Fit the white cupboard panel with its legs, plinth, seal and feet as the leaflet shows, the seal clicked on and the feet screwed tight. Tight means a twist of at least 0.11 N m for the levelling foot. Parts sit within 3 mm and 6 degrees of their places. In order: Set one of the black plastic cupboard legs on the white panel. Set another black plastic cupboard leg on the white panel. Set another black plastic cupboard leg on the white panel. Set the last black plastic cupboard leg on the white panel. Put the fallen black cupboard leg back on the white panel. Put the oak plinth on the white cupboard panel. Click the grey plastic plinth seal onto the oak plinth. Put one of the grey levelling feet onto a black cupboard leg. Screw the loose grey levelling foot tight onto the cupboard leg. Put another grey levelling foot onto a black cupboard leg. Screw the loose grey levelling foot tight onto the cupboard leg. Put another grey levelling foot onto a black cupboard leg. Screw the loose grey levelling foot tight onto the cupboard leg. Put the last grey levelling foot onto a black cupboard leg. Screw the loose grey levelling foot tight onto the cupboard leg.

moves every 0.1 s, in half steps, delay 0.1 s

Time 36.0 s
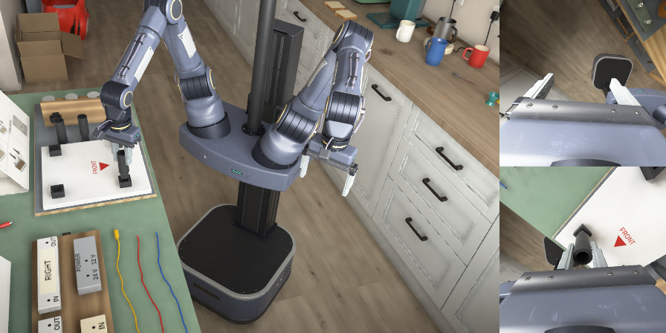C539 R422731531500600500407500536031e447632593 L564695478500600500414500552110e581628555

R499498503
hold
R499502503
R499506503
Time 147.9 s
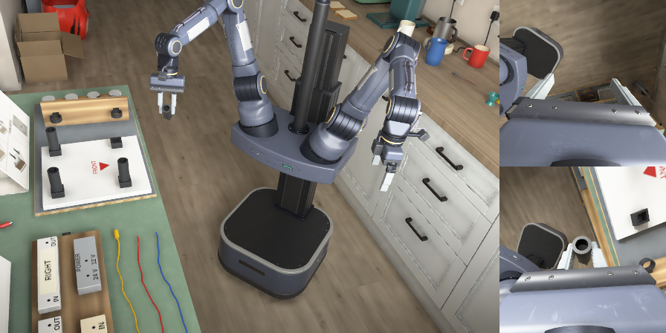C539 R446724592498597477400498499031e493648666 L615715514500600500498500400110e631648591

R448496484476528510500
R450496483476528510500
R449496486476528510500
R447496486476528510500
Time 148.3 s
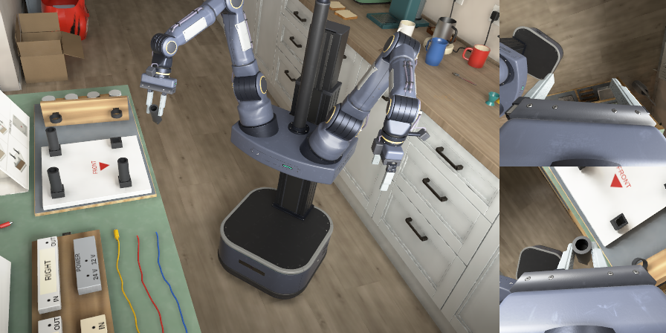C539 R436724589487592464402493519031e493648667 L615715515500600500498500400110e631648591

R449498486475528508500
R448498484475528508500
R449498486476528510500
R449498486476528510500
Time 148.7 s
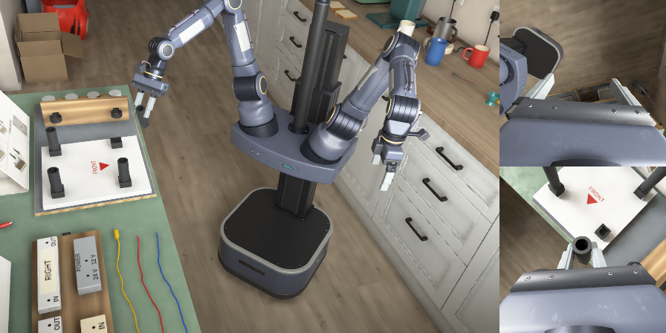C539 R425724585473584452409493540031e492648665 L615715515500600500498500400110e631648591

R447498488478528510500
R447500488478528510500
R449506487476528510500
R452512489475526508500
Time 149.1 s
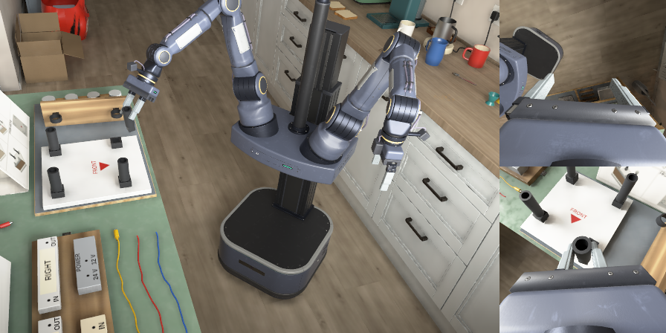C539 R413724582457573447419495559031e491648662 L615715515500600500498500400110e631648591

R457520491479522507500
R464524493485520507500
R480516496491512505500
hold
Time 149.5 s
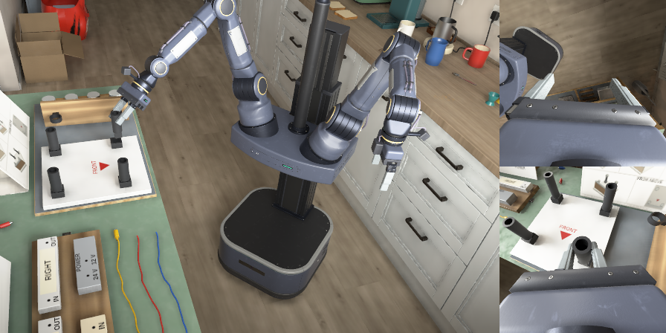C539 R404729579444562446430500572031e487650655 L614714515500600500498500400110e631648591

hold
hold
hold
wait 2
R503496501
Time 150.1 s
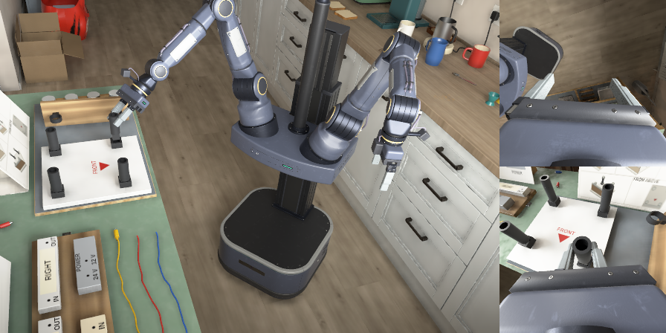C539 R403729579442561445432501573031e486650655 L615714515500600500498500400110e631648591

hold
hold
hold
R501506502
R499512503501500497500
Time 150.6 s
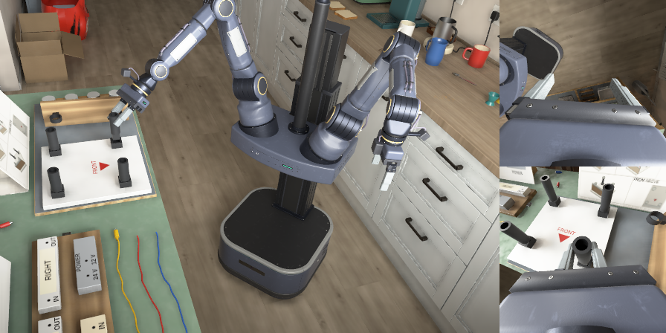C539 R403729579443561445432501573031e486650655 L615714515500600500498500400110e631648591

R499512503
R501508502
R501508502
R501508502
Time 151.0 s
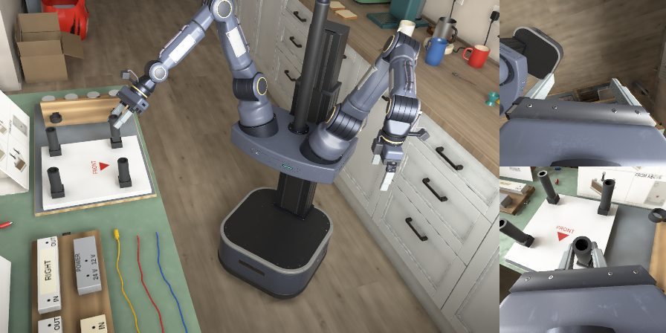C539 R403731579443562446432501573031e485651654 L615714515500600500498500400110e631648591

hold
hold
R503500501
hold
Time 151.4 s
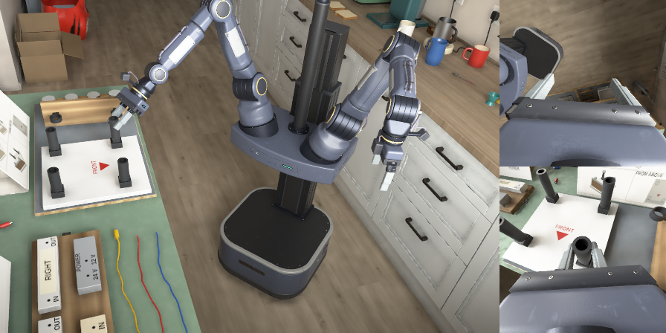C539 R403733579443562446432501573031e484651654 L615714515500600500498500400110e631648591

R503502501
R503516503
R503528503500500500519
R501524504
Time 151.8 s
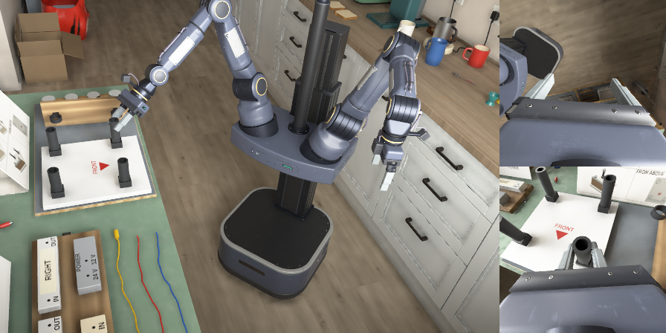C539 R403735579443561446432501573031e483651654 L615714515500600500498500400110e631648591

hold
hold
hold
hold
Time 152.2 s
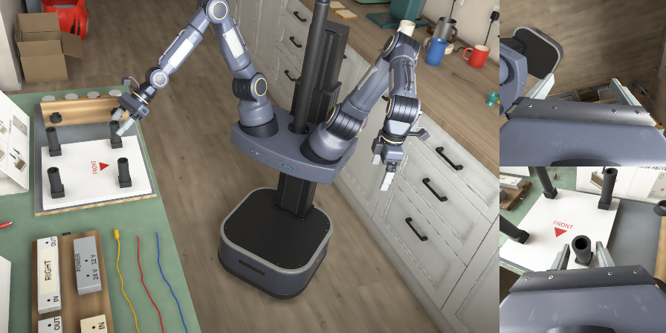C539 R403737579443562446432501573050e481652654 L615714515500600500498500400110e631648591

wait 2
R503496501 L501496502
R502486499e501488497 L501488502e499488498
R500474500e499474498 L501474502e499474498
R501460502e499462498 L501462502e499462498
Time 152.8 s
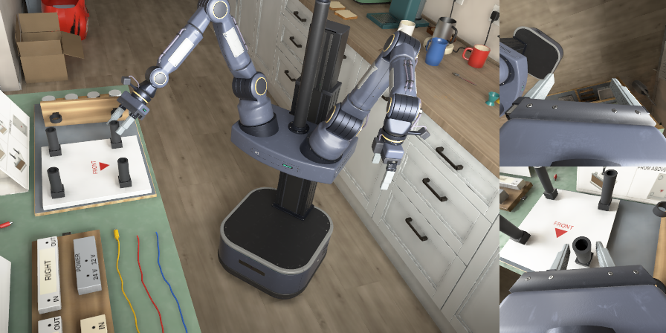C539 R403735579443562446432501573050e481651654 L614713515500600500498500400110e631647591

R501452502e504456499 L501452502e500458500
R503442501e508452499 L503444501e500456500
R501448502e504454499 L503448501e500456500
R501454502e499456498 L501456502e499456498
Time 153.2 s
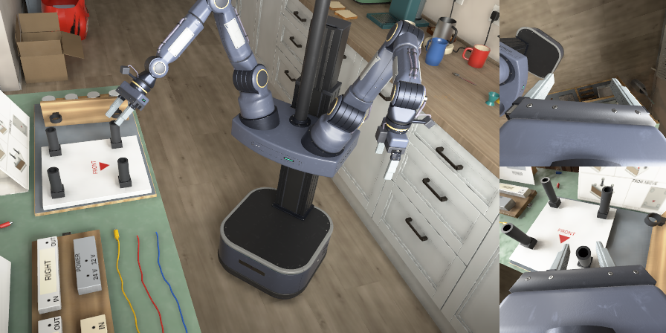C539 R403725579443562446432501573050e482643654 L615703515500600500498500400110e631639591

R501454502e499456498 L501454502e499456498
R501456502e499456498 L501456502e499456498
R501456502e499456498 L501456502e500456500
R501458502e497456499 L501456502e499456498
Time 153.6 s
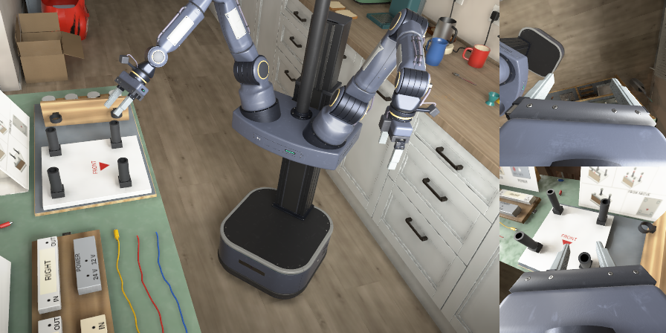C539 R403716579443562446432501573050e482634654 L615694515500600500498500400110e631630591

R501452502e502456499 L501452502e499456498
R501454502e500456500 L503456501e499458498
R503456501e500458500 L503458501e499458498
R503460501e497458499 L501458502e499458498
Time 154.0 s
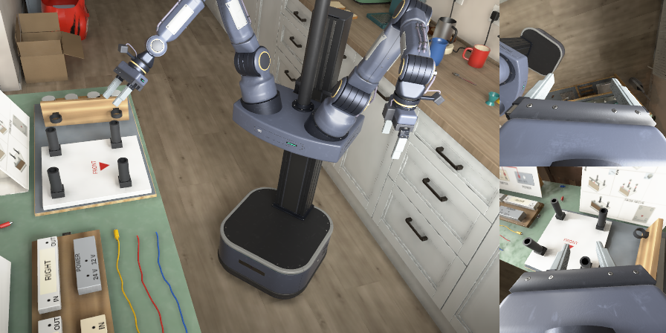C539 R403708579443562446432501573050e482624654 L614685515500600500498500400110e631621591

R501458502e497458499 L501456502e500456500
R501460502e497458499 L501460502e500456500
R501464502e493460498 L501468502e499456498
R503480501e493474498 L501480502e499470498
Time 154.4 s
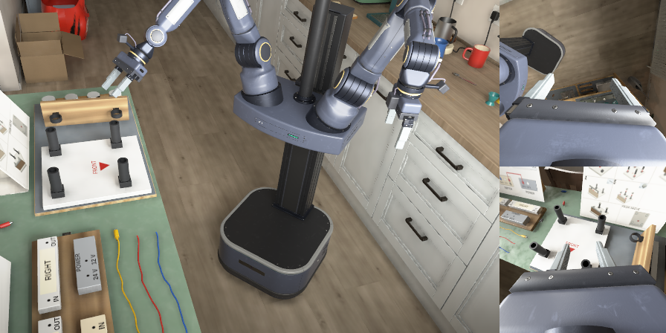C539 R403699579443562446432501573050e482616653 L614676515500600500498500400110e631612591

R501492502
hold
hold
hold
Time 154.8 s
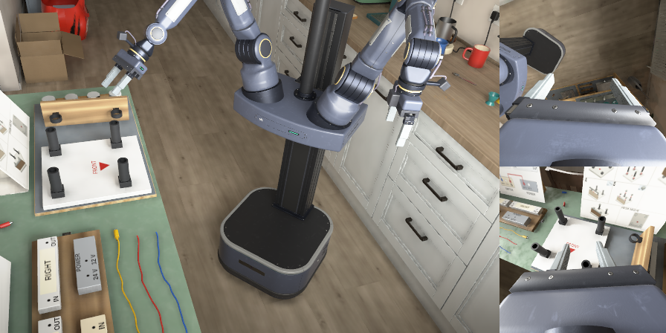C539 R403698579443562446432501573050e481612653 L614675514500600500498500400110e631608591

hold
R508510525507504489500
R517524549513508481490
R522532564515510476500e522488490
R522536571518512473500e516492492
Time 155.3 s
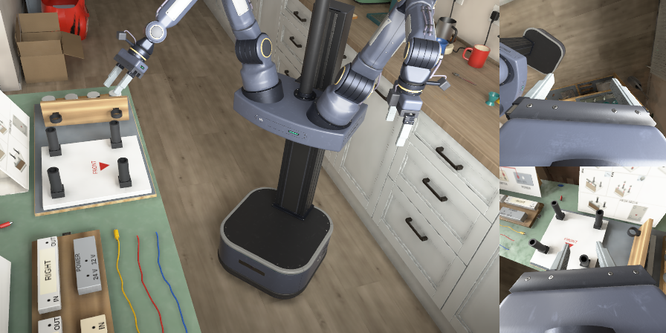C539 R405700584446568450434502575050e484611652 L614675514500600500498500400110e631608591

R522538573520512470500
R524538570520512472500
R524536572520512472500
R525536570520512472500
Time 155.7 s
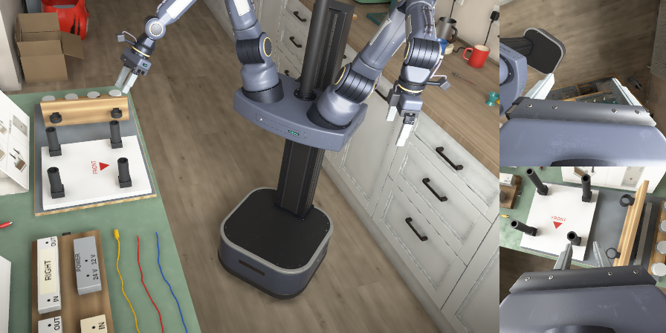C539 R409708598457583464441504581040e486610651 L614675515500600500498500400110e631608591

R524536572518512471500
R524534570518514471500
R524532570518512473500
R526534571520512472500
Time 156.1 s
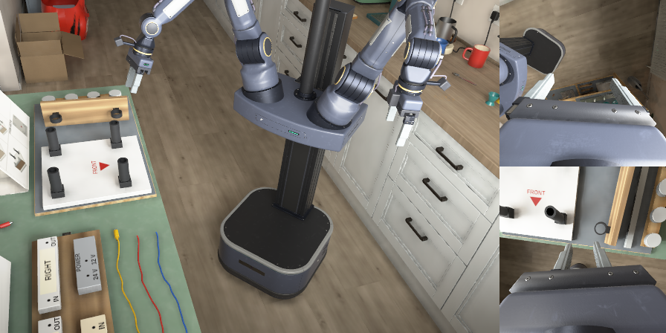C539 R414715612473594479449505586040e486610649 L614674515500600500498500400110e631608591

R528534571520512470500
R525532568518512473500
R522528560515510476500
R518522549513508481500
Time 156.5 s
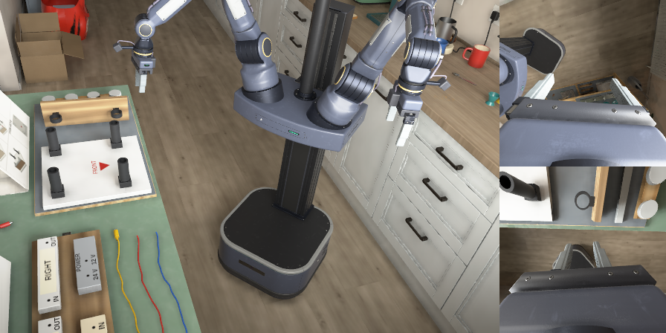C539 R419722627491599494458502591040e482613646 L614674515500600500498500400110e631608591

R512512530509504489500
hold
hold
hold
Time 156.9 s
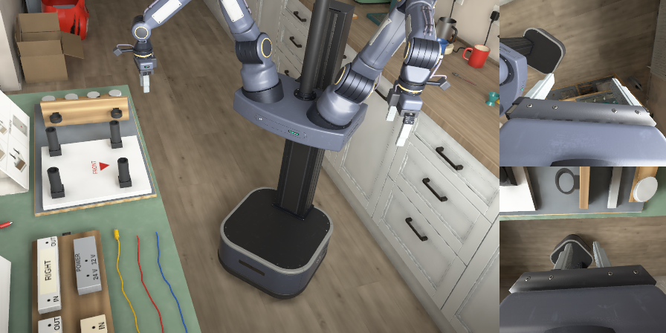C539 R422726633500600500461500592040e479615643 L614674515500600500498500400110e631608591

B503499499
B511495497
B523489493
L496500499 B535484490
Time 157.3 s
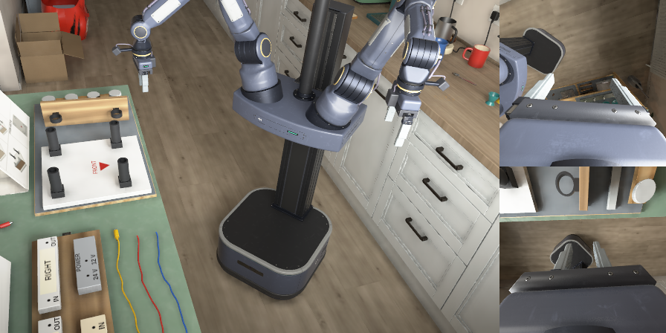C539 R421725633500600500461500592040e478615643 L613674514499600500498500400110e629608589

B545479487
B552475485
B558472483
B560472483
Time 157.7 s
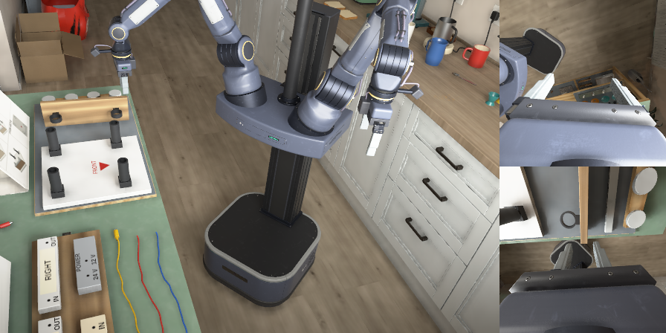C539 R404725627500600500465500594040e462615635 L592675502499600500494500400110e612608577

B558473484
B553475485
L506498504 B547477486
B537482488
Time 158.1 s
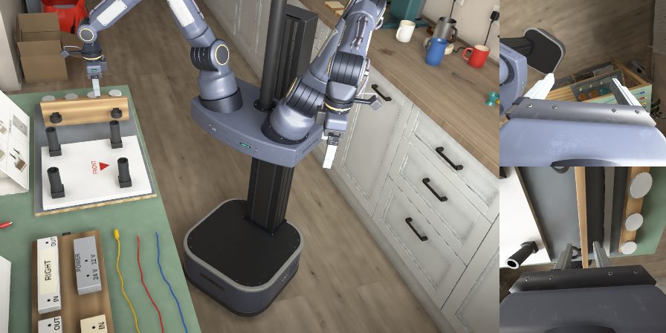C539 R378726620500600500469500595040e439614626 L560675484500600500489500401110e586608561

B527487492
B515493496
hold
hold
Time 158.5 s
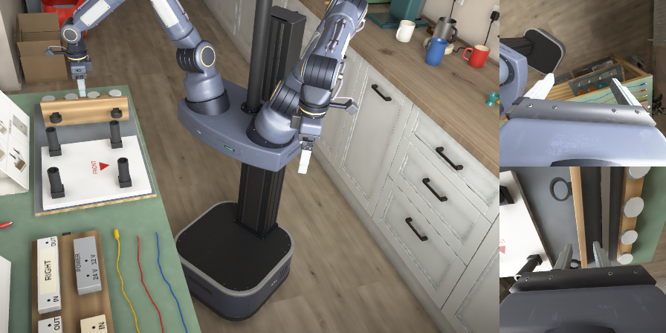C539 R369726618500600500471500596040e428614622 L547674479500600500487500401110e573608554

hold
hold
hold
hold
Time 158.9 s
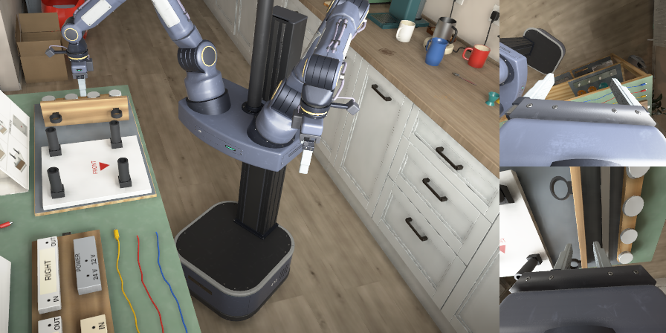C539 R369725618500600500471500596040e428614622 L548675479500600500487500401110e573608553

hold
R503534501
R503568501
R503574501
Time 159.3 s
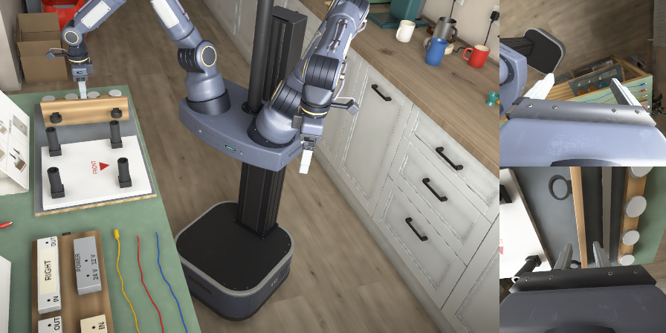C539 R370730618500600500471500596040e426615621 L548675479500600500487500401110e573608553

R503558503
R505532503
R503508501498502501500
hold
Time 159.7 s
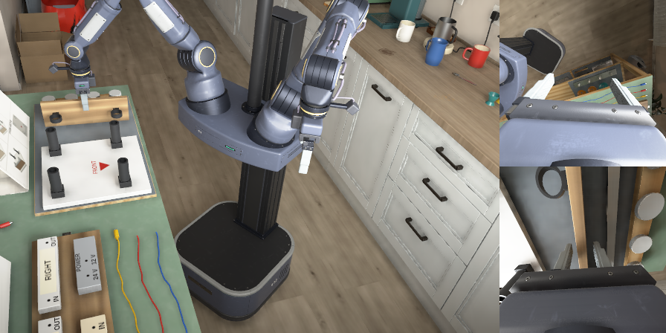C539 R370740618500600500471500596040e419621617 L548674479500600500487500401110e573608553

R501498502500500500460
hold
hold
hold
hold
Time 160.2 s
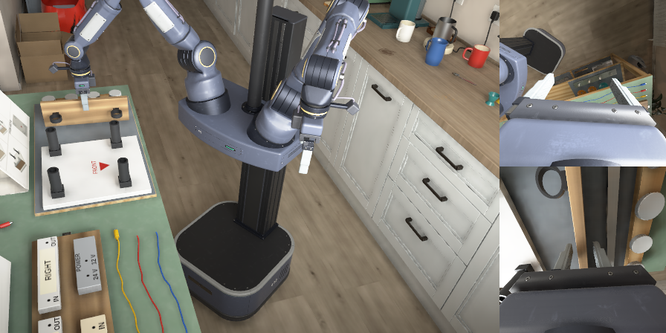C539 R370740618500600500472500596033e419621618 L548675479500600500487500401110e573608553

hold
hold
hold
R507460496500504500500
R511422490500508500500
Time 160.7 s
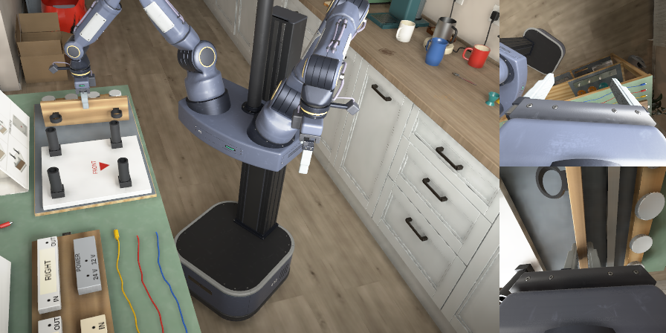C539 R370740618500600500472500596016e419621618 L548675479500600500487500401110e573608553

R514394485499512503500
R516386484498514501500
R519386481500514500500
R521394476500516500500
